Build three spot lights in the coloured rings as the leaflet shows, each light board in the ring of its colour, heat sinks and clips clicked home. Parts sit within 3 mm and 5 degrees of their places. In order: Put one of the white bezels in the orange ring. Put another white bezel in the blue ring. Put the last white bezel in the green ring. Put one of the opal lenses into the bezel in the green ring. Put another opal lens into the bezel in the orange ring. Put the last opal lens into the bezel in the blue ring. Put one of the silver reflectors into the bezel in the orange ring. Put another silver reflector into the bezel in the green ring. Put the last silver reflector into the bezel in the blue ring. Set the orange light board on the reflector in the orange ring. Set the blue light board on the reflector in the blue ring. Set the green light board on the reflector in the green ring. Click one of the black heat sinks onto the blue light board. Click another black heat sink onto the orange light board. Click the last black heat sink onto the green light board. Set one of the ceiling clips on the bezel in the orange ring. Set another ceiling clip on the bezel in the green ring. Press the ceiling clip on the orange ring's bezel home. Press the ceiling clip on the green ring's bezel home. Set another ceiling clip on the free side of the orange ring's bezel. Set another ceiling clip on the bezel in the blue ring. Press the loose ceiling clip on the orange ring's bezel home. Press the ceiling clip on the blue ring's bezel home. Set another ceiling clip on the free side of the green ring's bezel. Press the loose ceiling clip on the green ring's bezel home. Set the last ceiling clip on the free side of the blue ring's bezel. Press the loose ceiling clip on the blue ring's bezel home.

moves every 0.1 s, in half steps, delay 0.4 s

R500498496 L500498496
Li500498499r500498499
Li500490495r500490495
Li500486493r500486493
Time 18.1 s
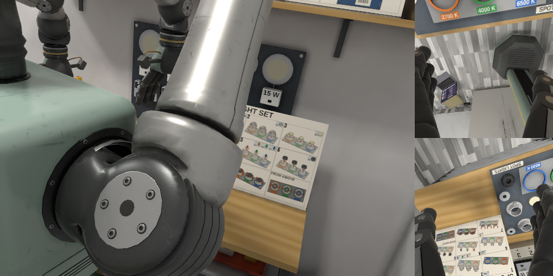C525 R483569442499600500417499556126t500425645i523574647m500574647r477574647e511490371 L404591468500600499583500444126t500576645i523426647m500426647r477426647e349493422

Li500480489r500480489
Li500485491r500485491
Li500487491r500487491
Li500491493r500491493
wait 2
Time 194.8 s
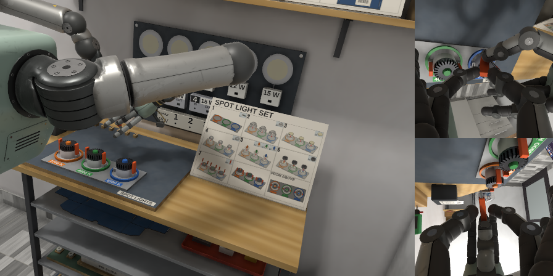C525 R438612511424564507491500400015t500482645i523586641m500515647r477587640e518537436 L432609512540591488590458485008t500514644i523414642m500488646r477414642e329525519

R565480462496504484500i500504497r500504496 L500490489499488503500i500502501r500504502
R575480450494508472500r500502498 L502484482497476508500r500503501
R580482440491512459500r500505496 L505488474492460512500
R581488433489514449500e499454458 L507496467487446516500
R583492432487514443500i500501499e497464469 L509506462486438518500e554490495
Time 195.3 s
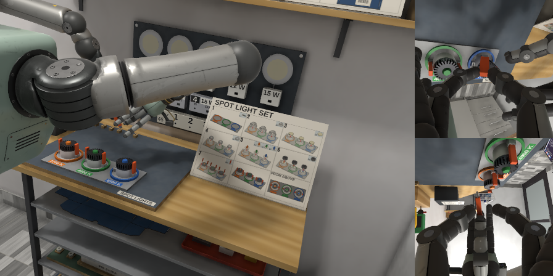C525 R448609507425566508489500401021t500480645i523601630m500519647r477598634e520535430 L432609512540591488590458487008t500514644i523417643m500488646r477419644e329525519

R584496434486516441500e495470482 L510512460486432518500e561492492
R582502434485516444500r500502498 L510516460486432518500
R581506437486514447500 L508520460486432518500
R578510447490510457500e493478492 L509526462486432518500
R573512455492508469500r500502498e496482489 L509532462486434518500
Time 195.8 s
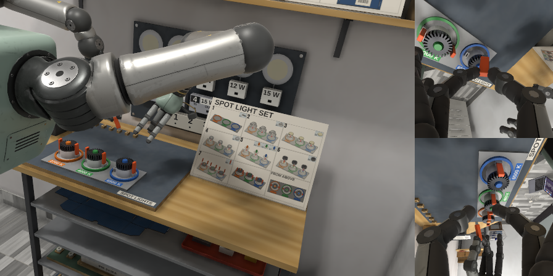C525 R468607492456589508478498402021t500480645i523602630m500519647r477601631e522524415 L433608505532594495592470527008t500514644i523418644m500488646r477422645e338522518

R558512467495504482500e499494487 L508540465486438518500
R539508479497502493500r500503497 L506544470489446515500
R519504488 L503544480493464509500
R503498497499500498500 L500538489495480504500
L496528495
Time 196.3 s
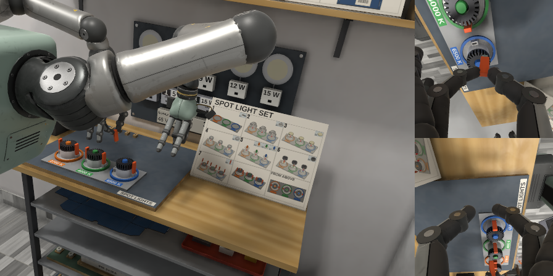C525 R491610477496600501466500406021t500480645i523601630m500519647r477601631e521518410 L436614494517599498559491580008t500514644i523418644m500488646r477422645e355524516

L496520500500498500500
L497512499
R497500499 L499508498
hold
hold
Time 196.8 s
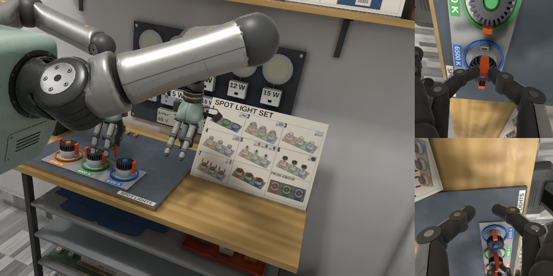C525 R497611474499600500465500406021t500480645i523601630m500519647r477601631e522519408 L437626490509599495533501594008t500514644i523418644m500488646r477422645e363533515

hold
hold
hold
R497496499
hold
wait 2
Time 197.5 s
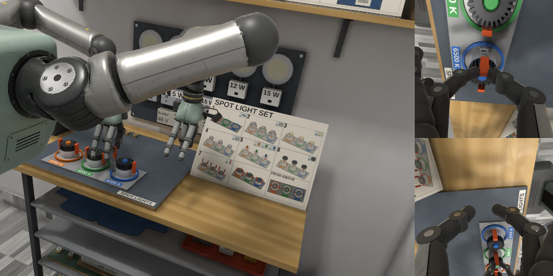C525 R497611474499600500465500406021t500480645i523601630m500519647r477601631e522519408 L438628490509599496533501594008t500514644i523418644m500488646r477422645e364534515

L501512497497500503500
L503524497496500506500
R497498499 L503526497
L500518500498500501500
L497512499
L499508498
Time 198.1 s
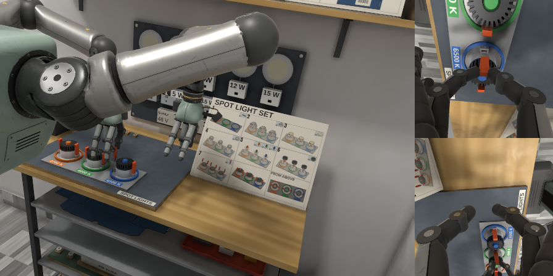C525 R497611474499600500465500406021t500480645i523601630m500519647r477601631e522519408 L438629490509599495533502594008t500514644i523418644m500488646r477422645e365535515

L501506497
L501506497
L499506498
L497506499
L496502500
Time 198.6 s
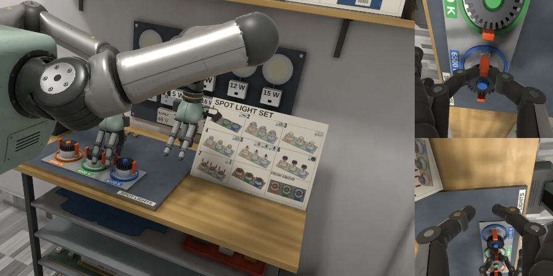C525 R497611474499600500465500406021t500480645i523601630m500519647r477601631e522519408 L439634489507600493533505594008t500514644i523418644m500488646r477422645e367538515

hold
hold
hold
L497500499t500490496m500516493
L497502499t500501500m500501500
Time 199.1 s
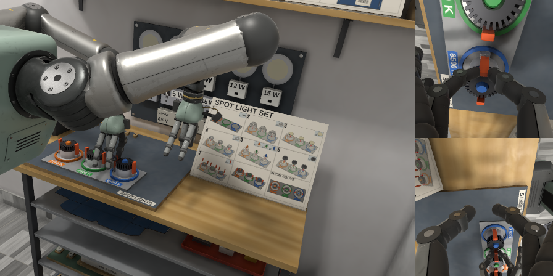C525 R497611474499600500465500406021t500480645i523601630m500519647r477601631e522519408 L439636489507600493533505594008t500514644i523418644m500488646r477422645e367539515

Lm500499500
hold
Lt500501500
Lm500500499
L497490499t500504500m500497500
L497480497t500505500m500496500
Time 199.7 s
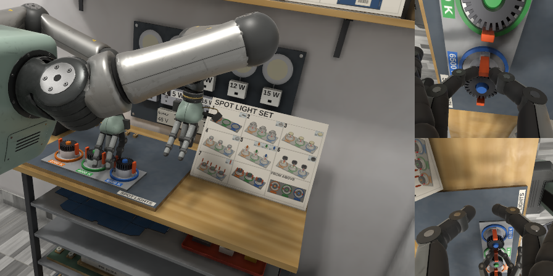C525 R497611474499600500465500406021t500480645i523601630m500519647r477601631e522519408 L439636489507600493533504594011t500515644i523418644m500486647r477422645e367539515

L493476488t500503500i500499499r500498499
L490480480i500489493r500488494
L490488478t500501500i500487492r500483491e501488497
L490496480i500487491m500499500r500486492
L493504488i500489492r500488491
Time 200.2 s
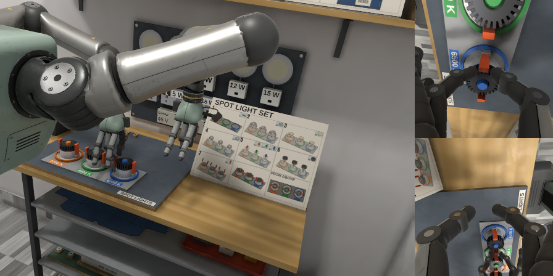C525 R497611474499600500465500406021t500480645i523601630m500519647r477601631e522519408 L439634489507600493533505594017t500518645i523418644m500484646r477422645e367538515

L498510494i500492493
L497516499i500494495r500493494
L497522499
L497528499t500503502
L497530497t500505503i500496497
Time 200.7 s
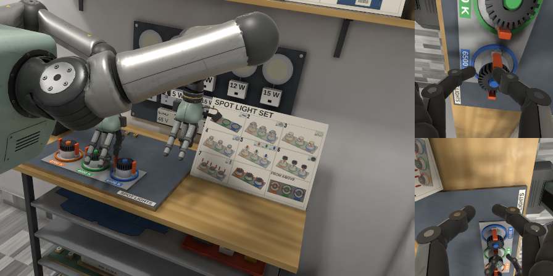C525 R497611474499600500465500406021t500480645i523601630m500519647r477601631e522519408 L437632485507600493533504594021t500520645i523401633m500482646r477403634e367536515

L495530493t500507504
L495526491t500509505i500498498
L494504489t500511506
L494482489t500512506
L496482495t500510505
